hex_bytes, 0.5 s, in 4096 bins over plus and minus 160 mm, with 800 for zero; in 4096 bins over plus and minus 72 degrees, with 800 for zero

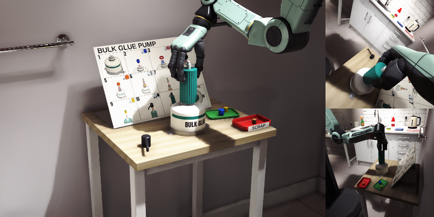R 81 410 1465, 0 100 0, -81 0 -59, 49, tips 19 21 149, 31 89 150, 8 89 150, -14 51 67. Camera 607, 0 34 94, 100 1 0

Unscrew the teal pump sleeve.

7FD7FC80080B808A1B89880D73C81981087C80E80087A81C800800800
